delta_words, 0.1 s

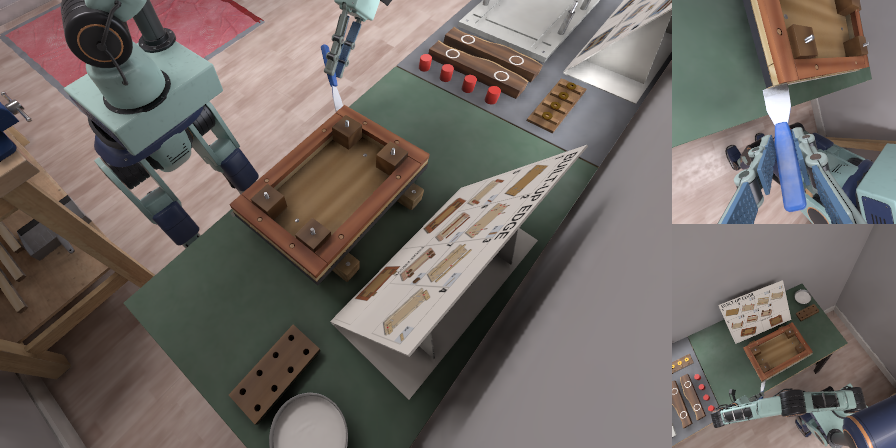R -31 585 762, -38 73 -57, -47 -68 -56, 25. Base. Camera 706, -4 87 49, 100 5 0

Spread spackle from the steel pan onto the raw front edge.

R right 12 down 1 away 13 tipaway 0 close 25
